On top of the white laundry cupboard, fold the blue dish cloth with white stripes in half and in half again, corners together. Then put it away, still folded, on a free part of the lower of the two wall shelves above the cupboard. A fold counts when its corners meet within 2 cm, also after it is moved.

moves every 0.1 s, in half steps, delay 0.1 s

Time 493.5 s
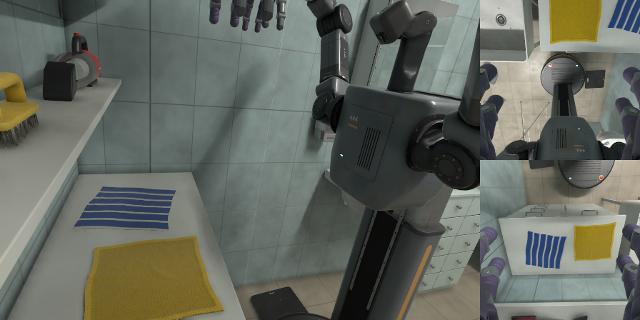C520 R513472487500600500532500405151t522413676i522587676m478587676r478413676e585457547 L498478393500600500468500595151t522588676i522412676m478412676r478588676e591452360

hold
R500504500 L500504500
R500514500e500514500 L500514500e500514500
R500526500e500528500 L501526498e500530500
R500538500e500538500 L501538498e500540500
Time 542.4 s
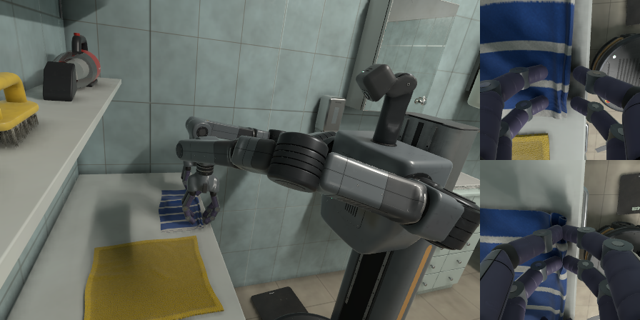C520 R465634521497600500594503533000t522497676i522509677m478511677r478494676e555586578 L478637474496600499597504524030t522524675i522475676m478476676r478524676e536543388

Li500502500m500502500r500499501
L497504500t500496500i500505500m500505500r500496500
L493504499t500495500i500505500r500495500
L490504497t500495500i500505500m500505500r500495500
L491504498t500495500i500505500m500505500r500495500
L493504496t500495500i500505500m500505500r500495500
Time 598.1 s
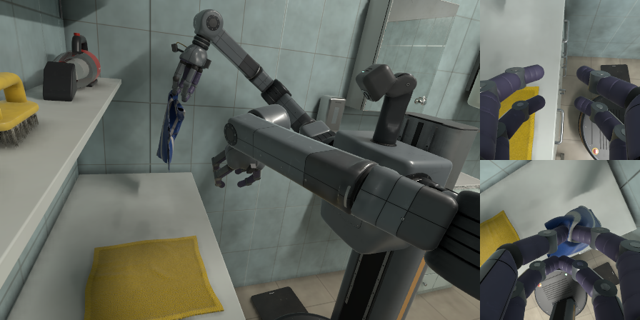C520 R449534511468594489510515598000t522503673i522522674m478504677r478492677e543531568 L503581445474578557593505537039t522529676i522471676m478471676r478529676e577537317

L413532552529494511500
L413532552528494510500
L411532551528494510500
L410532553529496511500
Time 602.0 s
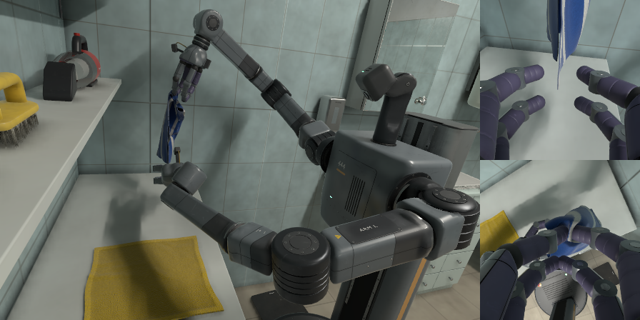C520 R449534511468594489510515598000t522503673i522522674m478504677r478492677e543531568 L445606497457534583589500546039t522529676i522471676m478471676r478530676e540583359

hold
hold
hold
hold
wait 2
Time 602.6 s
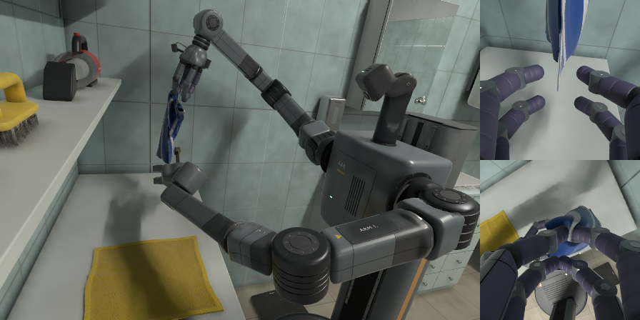C520 R449534511468594489510515598000t522503673i522522674m478504677r478492677e543531568 L445606497457534583589500546039t522529676i522471676m478471676r478530676e540583359

hold
hold
L501496498t500495500i500505500m500505500r500495500
L503494497
L504496498500502500500t500494500i500505500m500506500r500495500
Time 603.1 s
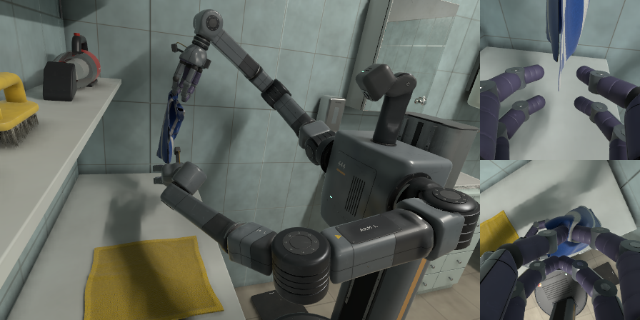C520 R449534511468594489510515598000t522503673i522522674m478504677r478492677e543531568 L445606497457534583589500546039t522529676i522471676m478471676r478529676e540582359

Lt500495500i500505500m500506500r500495500
Lt500495500i500505500m500506500r500495500
Lt500495500i500505500m500506500r500495500
Lt500495500i500505500m500506500r500495500
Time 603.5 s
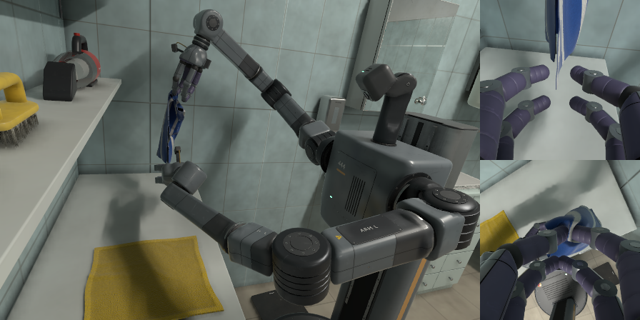C520 R449534511468594489510515598000t522503673i522522674m478504677r478492677e543531568 L445606496458534584589500545023t522520676i522478676m478479676r478522676e540583359

Lt500495500i500505500m500506500r500495500
Lt500495500i500505500m500506500r500495500
Lt500495500i500505500m500506500r500495500
Lt500495500i500505500m500506500r500495500
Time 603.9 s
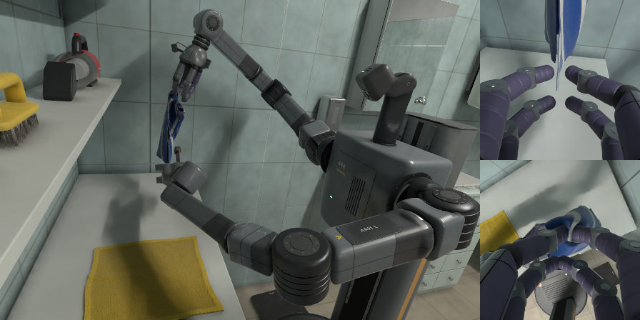C520 R449534511468594489510515598000t522503673i522522674m478504677r478492677e543531568 L445606496458534584589500545011t522514676i522484676m478486676r478516676e540583359

Lt500495500i500505500m500506500r500495500
Lt500495500i500506500r500495500
Lt500496500i500506500m500504500r500495500
Lt500494499i500507499m500506499r500495500
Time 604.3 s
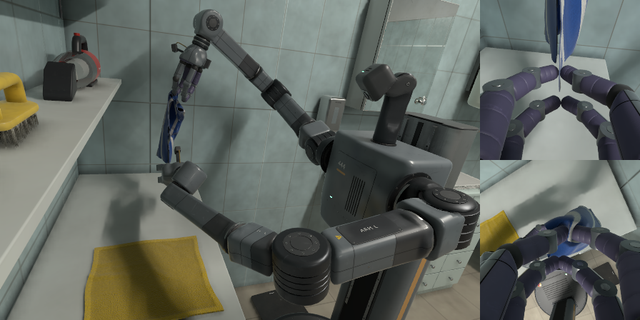C520 R449534511468594489510515598000t522503673i522522674m478504677r478492677e543531568 L445606497458534584589500545001t522509677i522489677m478493677r478511676e540583359

Lt500493499i500508499r500494500
L500498497t500497498i500503498r500493499
R500508500497498500500 L508486481494498498500t500493497i500509496m500508497r500492497
R500518500493498499500 L517470457487498494500t500482492i500524489m500522489r500479489
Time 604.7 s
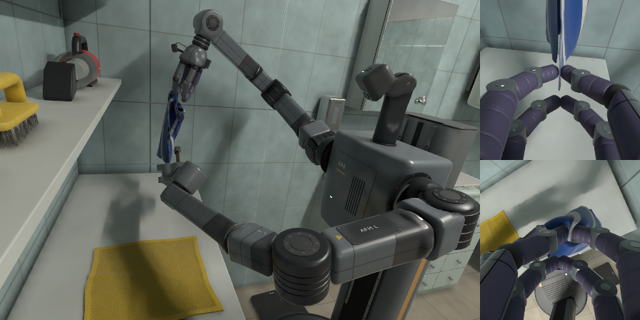C520 R449534510468594489510515598000t522503673i522522674m478504677r478492677e543531568 L446606496458535584589500545000t522509678i522489678m478493678r478509678e540583358

R502524501490498500500 L522460445484498492500t500474486i500535480m500534479r500467480
R502524501488498498500e502518510 L525460445482498490500t500471483i500541475m500539475r500462476e513406462
R502526501488498498500e503532513 L523458447482498490500e517410467
R502526501488498498500 L521456447482500490500r500463477e520428470
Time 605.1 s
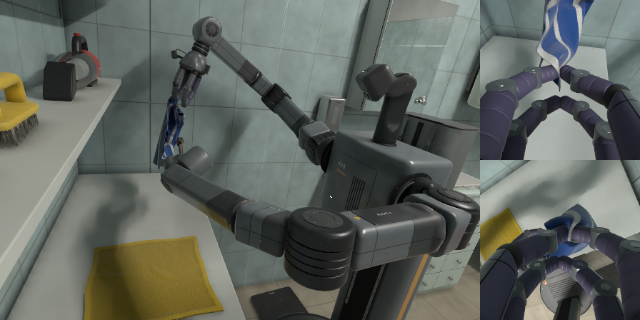C520 R449540510469593481508522597000t522503673i522522674m478504677r478492677e544535570 L450597484458547578588500547000t522507677i522489677m478495677r478507677e542565350

R502530501488498498500 L519452448485500490500e520440475
R502530501488498498500 L518448450486500491500e522444477
R503532500488498498500 L520448451487500494500
R503530500488498498500 L521444453487502494500
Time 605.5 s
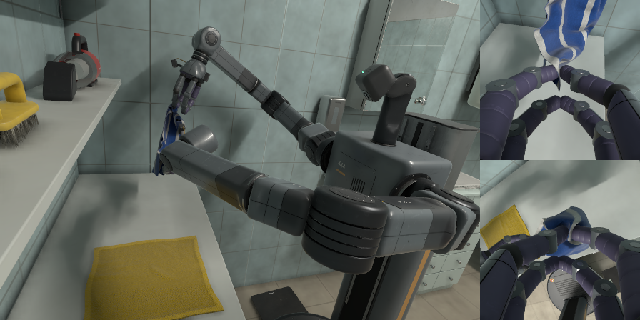C520 R450546511471592474507529595000t522503673i522522674m478504677r478492677e545543573 L454588474460557572588500548000t522507677i522489677m478495677r478507677e547550343

R504532501490498497500 L520446451488502493500
R503532500490496497500 L518444453488500493500
R503532500490496497500 L517444454488500493500
R504532498488498498500 L517442454488500493500
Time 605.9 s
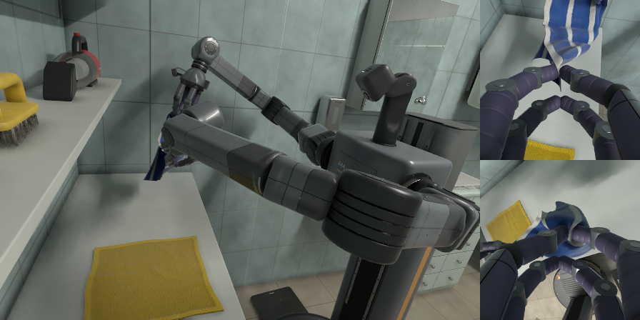C520 R450552510473590466506537593000t522503673i522522674m478504677r478492677e547550576 L459577463463565567588500548000t522507677i522489677m478495677r478507677e552541339

R506530492486498499500 L514440465489500494500e518460500
R507530485484498497500 L508434475491500495500e514460509
R508530478483498496500 L503430487493502496500e504466517
R510528472481496498500 L500430497e501468521
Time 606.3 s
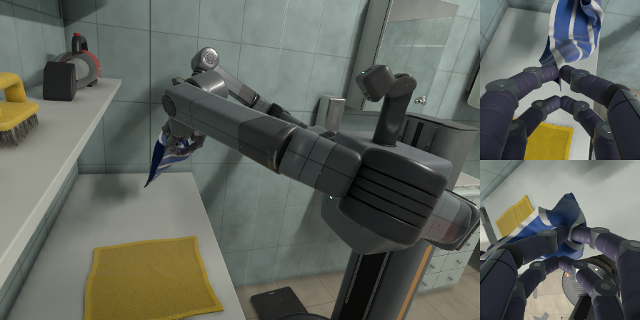C520 R452560507476586455505548588000t522503673i522522674m478504677r478492677e549557578 L462561454466572561588500548000t522507677i522489677m478495677r478507677e556533338

R510528469481496498500 L497430503497500497500
R513528469480496496500 L496430505
R511526471480496496500 L496428505497500500500
R510526469481496498500 L497430503497500500500
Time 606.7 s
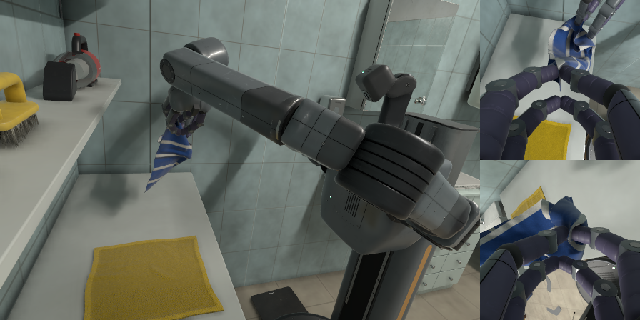C520 R454566500479579442504560580000t522503673i522522674m478504677r478492677e551565579 L461546455468573560588500547000t522507677i522489677m478495677r478507677e556526343

R511526468481498498500 L497428503498500499500
R513526469480498496500 L496432502498498499500
R507518479486498499500 L497454503
hold
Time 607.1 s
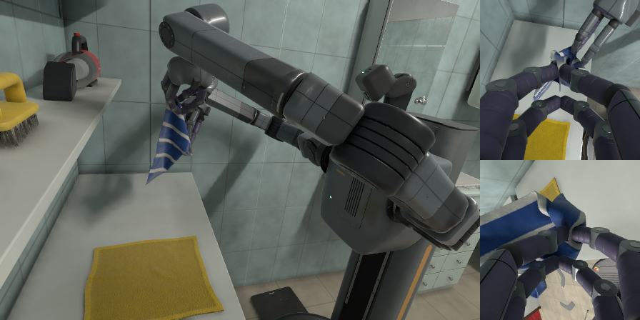C520 R456571494482571432504569572000t522503673i522522674m478504677r478492677e554572580 L460532455468575559588500547000t522507677i522489677m478495677r478507677e555521350

L500500500500500500500
L500500497
hold
hold
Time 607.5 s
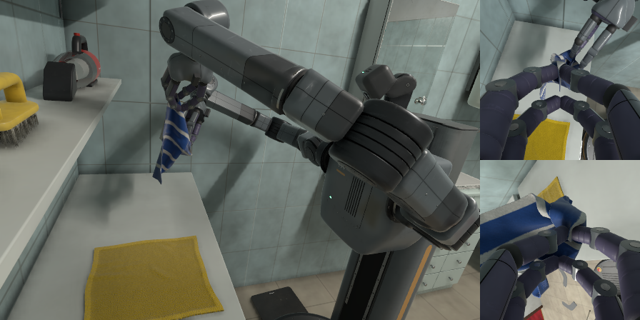C520 R456572493482570431504571570000t522503673i522522674m478504677r478492677e554573580 L460530456468575558588500548000t522507677i522489677m478495677r478507677e555520352

hold
hold
R501500498
hold
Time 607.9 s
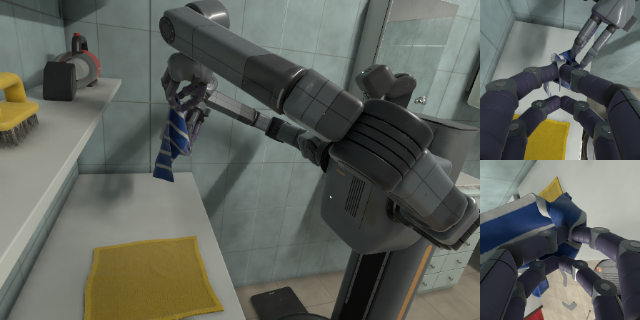C520 R457572493482570431504571570000t522503673i522522674m478504677r478492677e554573580 L460530456468575558588500548000t522507677i522489677m478495677r478507677e555520352

hold
hold
hold
hold
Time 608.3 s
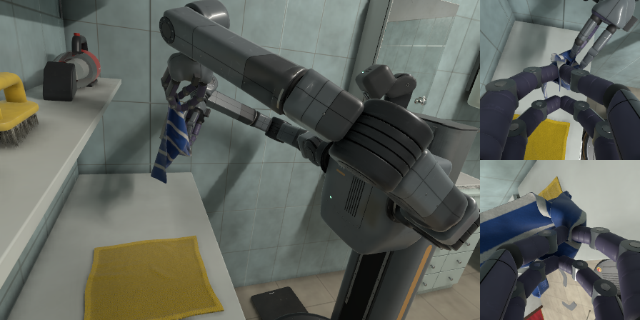C520 R457572493482570431504571570000t522503673i522522674m478504677r478492677e554573580 L460530456468575558588500548000t522507677i522489677m478495677r478507677e555520351

hold
hold
hold
hold
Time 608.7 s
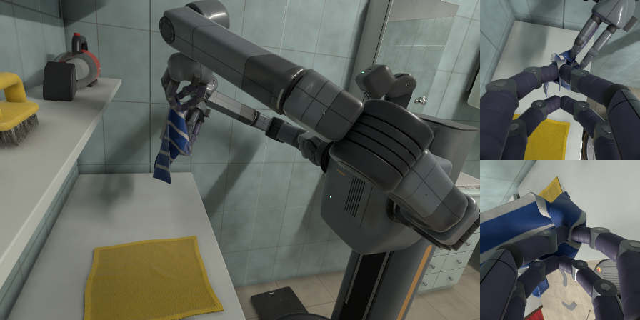C520 R457572493482570431504571570000t522503673i522522674m478504677r478492677e554573580 L460530456468575558588500548000t522507677i522489677m478495677r478507677e555520351

hold
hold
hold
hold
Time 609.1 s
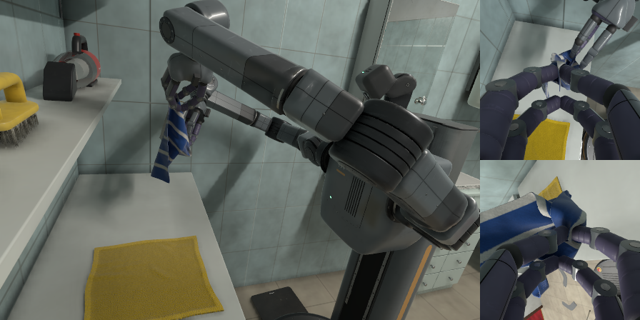C520 R457572493482570431504571570000t522503673i522522674m478504677r478492677e554573580 L460530456468575558588500548000t522507677i522489677m478495677r478507677e555520351

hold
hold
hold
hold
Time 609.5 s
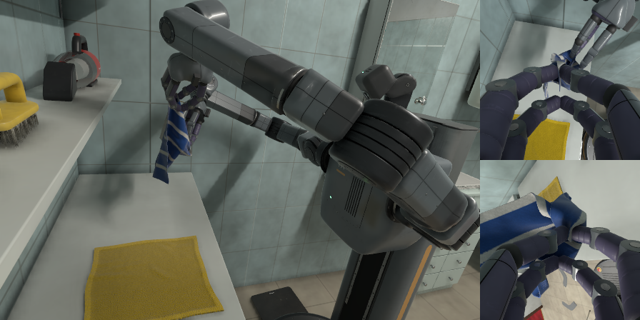C520 R457572493482570431504571570000t522503673i522522674m478504677r478492677e554573580 L460530456468575558588500548000t522507677i522489677m478495677r478507677e555520351

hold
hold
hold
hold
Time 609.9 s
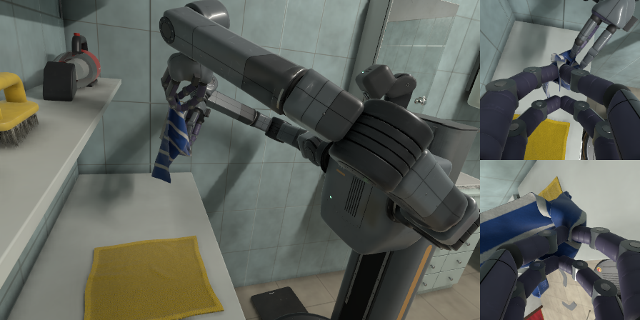C520 R457572493482570431504571570000t522503673i522522674m478504677r478492677e554573580 L460530456468575558588500548000t522507677i522489677m478495677r478507677e555520351

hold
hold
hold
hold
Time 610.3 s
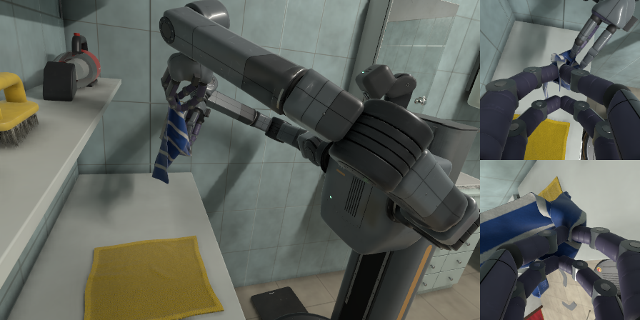C520 R457572493482570431504571570000t522503673i522522674m478504677r478492677e554573580 L460530456468575558588500548000t522507677i522489677m478495677r478507677e555520351

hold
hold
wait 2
R500498500m500463476
R500496500t500510493i500477491m500473483r500528484
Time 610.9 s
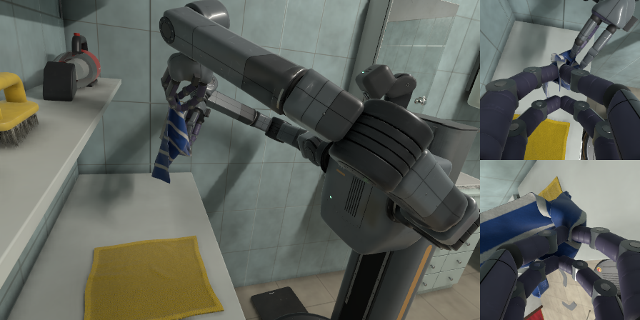C520 R457572493482570431504571570000t522503673i522522674m478504677r478492677e554573580 L460530456468575558588500548000t522507677i522489677m478495677r478507677e555520351

R500492500t500488500i500493498m500499495r500503495
R503490503t500469502i500507502m500523499r500481499
R507484519498502496500t500471502i500513502m500526500r500476500
R512482536496506489500t500477502i500514503m500523502
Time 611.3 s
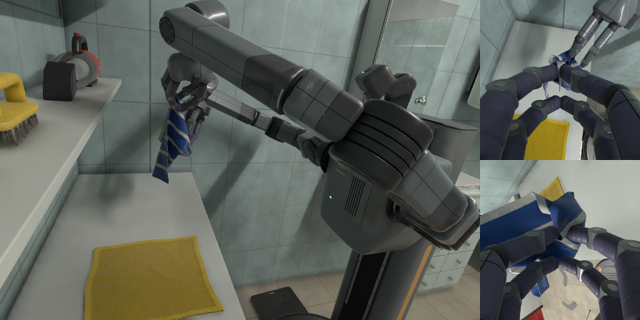C520 R457570494482570430505571570021t522482675i522522674m478515675r478484675e554572580 L460530456468575558588500548000t522507677i522489677m478495677r478507677e555520351

R510498529490512481500t500491501i500507501
R508516512488518474500
R506526502487520471500
R507526501486518473500e516516503
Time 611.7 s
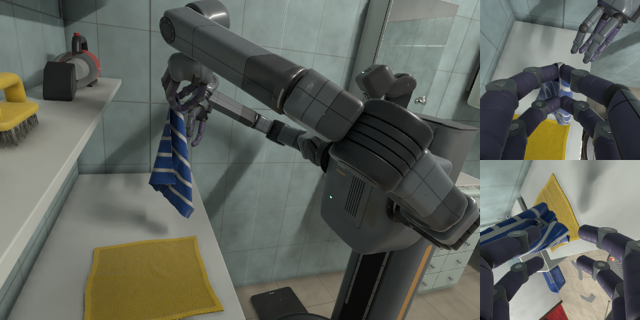C520 R459571499485567427523574563045t522468676i522532676m478531676r478468676e556576581 L460530456468575558588500548000t522507677i522489677m478495677r478507677e555520351

R507526501486518473500
R509526502486518473500
R507526504486518473500
R506526502486520473500
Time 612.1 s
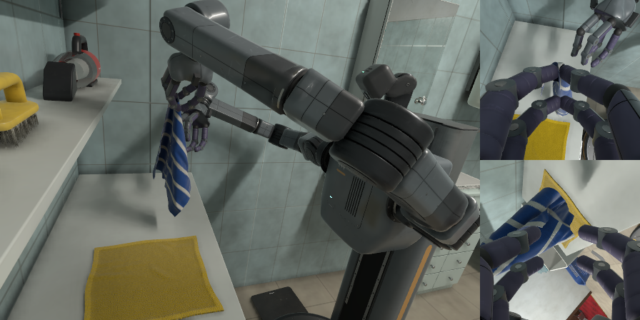C520 R461576499488561422547573550045t522468676i522532676m478532676r478468676e559581581 L460530456468575558588500548000t522507677i522489677m478495677r478507677e555520351

R506524502486520473500
R507524504487518471500
R509524502487518471500
R507526501486518473500
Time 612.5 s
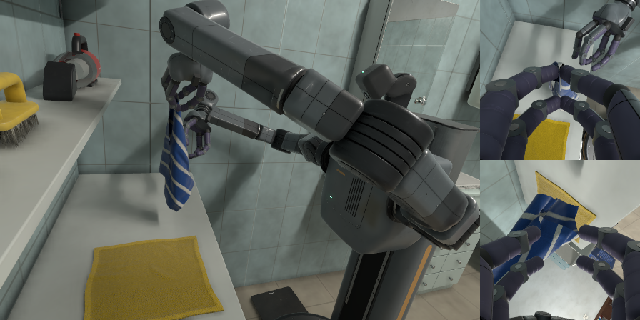C520 R462582499489556418569564534045t522468676i522532676m478532676r478468676e563586581 L460530456468575558588500548000t522507677i522489677m478495677r478507677e555520351

R506526502486518473500
R507526504486518473500
R509526502486518473500
R509526502486520473500
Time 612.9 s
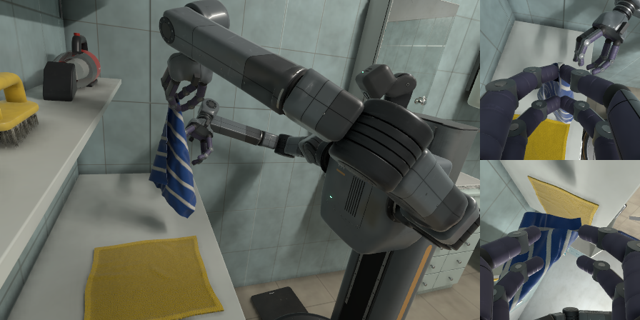C520 R464587500488549414584551517045t522468676i522532676m478532676r478468676e568592580 L460530456468575558588500548000t522507677i522489677m478495677r478507677e555520351

R509524502486520473500
R509524502486518473500
R507526501486518473500e527512499
R507526501486518473500
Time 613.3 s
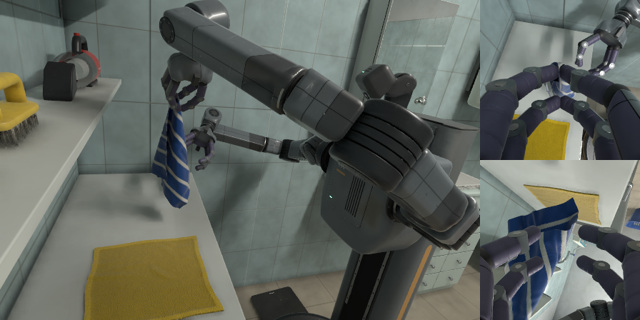C520 R465593500484542411595532499045t522468676i522532676m478532676r478468676e574597579 L460530456468575558588500548000t522507677i522489677m478495677r478507677e555520351

R507526504486518473500
R507526504486520473500
R509524502486520473500
R509522502488516474500
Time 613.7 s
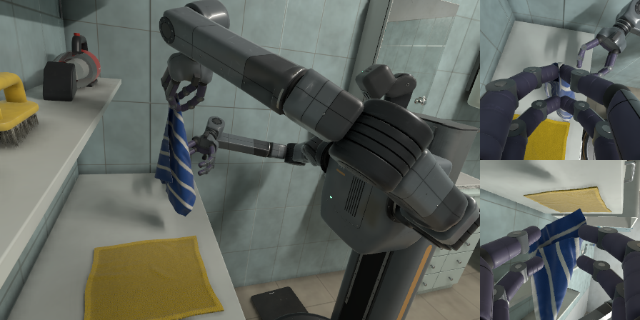C520 R467599501479537409598511482045t522468676i522532676m478532676r478468676e581601579 L460530456468575558588500548000t522507677i522489677m478495677r478507677e555520351

R506514499493510484500
hold
hold
hold
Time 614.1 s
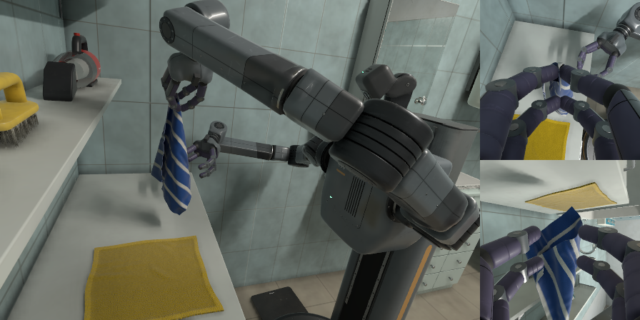C520 R467601501477535409597500475045t522468676i522532676m478532676r478468676e585603578 L460530456468575558588500548000t522507677i522489677m478495677r478507677e555520351

hold
hold
hold
hold
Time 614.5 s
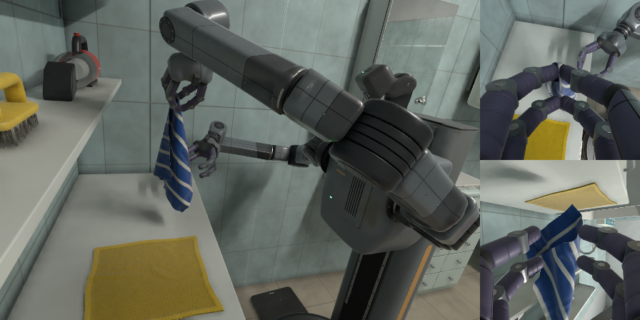C520 R467601501477535409597500475045t522468676i522532676m478532676r478468676e585602578 L460530456468575558588500548000t522507677i522489677m478495677r478507677e555520351

hold
hold
hold
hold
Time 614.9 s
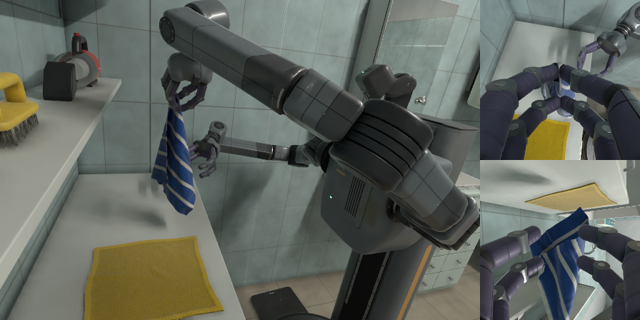C520 R467601501477535409597500476045t522468676i522532676m478532676r478468676e585602578 L460530456468575558588500548000t522507677i522489677m478495677r478507677e555520351

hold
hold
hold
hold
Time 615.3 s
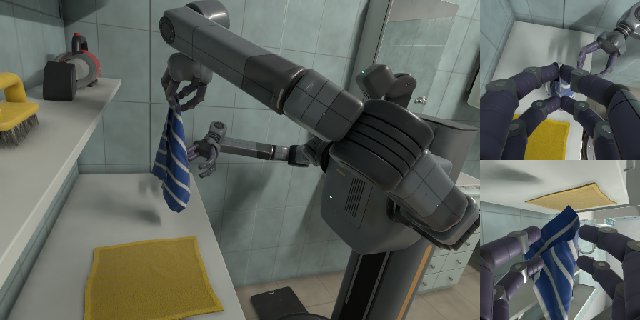C520 R467601501477535409597500476045t522468676i522532676m478532676r478468676e585602578 L460530456468575558588500548000t522507677i522489677m478495677r478507677e555520351

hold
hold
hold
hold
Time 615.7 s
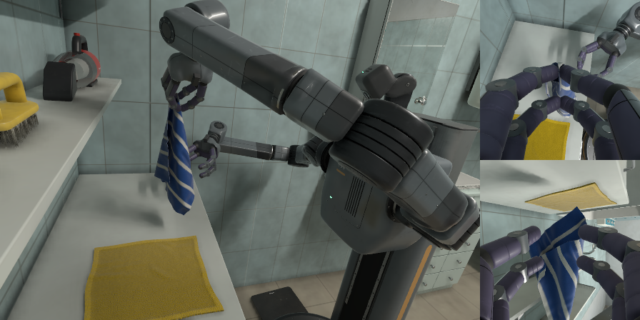C520 R467601501477535409597500476045t522468676i522532676m478532676r478468676e585602578 L460530456468575558588500548000t522507677i522489677m478495677r478507677e555520351

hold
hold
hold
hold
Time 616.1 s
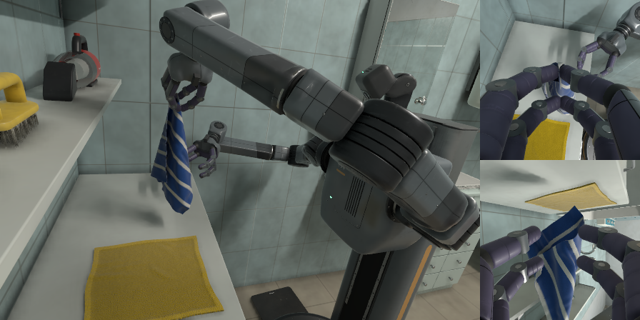C520 R467601501477535409597500476045t522468676i522532676m478532676r478468676e585602578 L460530456468575558588500548000t522507677i522489677m478495677r478507677e555520351

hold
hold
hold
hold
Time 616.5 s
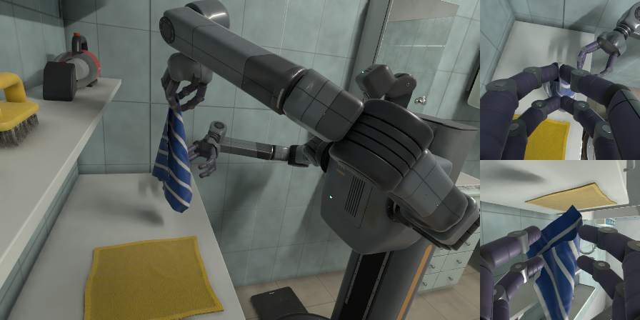C520 R467601501477535409597500476045t522468676i522532676m478532676r478468676e585602578 L460530456468575558588500548000t522507677i522489677m478495677r478507677e555520351

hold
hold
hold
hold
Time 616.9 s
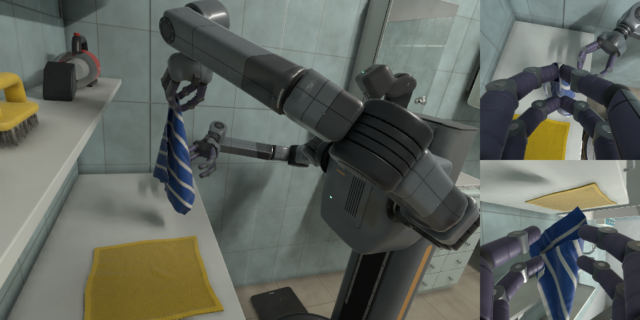C520 R467601501477535409597500476045t522468676i522532676m478532676r478468676e585602578 L460530456468575558588500548000t522507677i522489677m478495677r478507677e555520351

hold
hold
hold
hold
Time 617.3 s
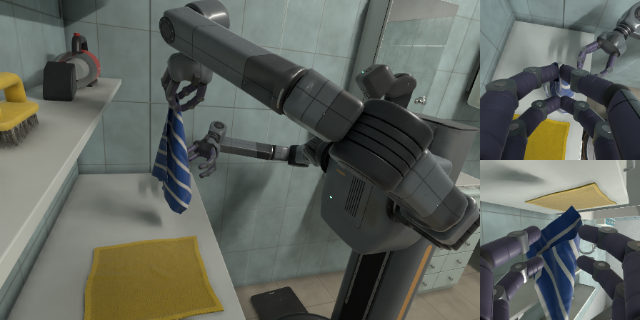C520 R467601501477535409597500476045t522468676i522532676m478532676r478468676e585602578 L460530456468575558588500548000t522507677i522489677m478495677r478507677e555520351

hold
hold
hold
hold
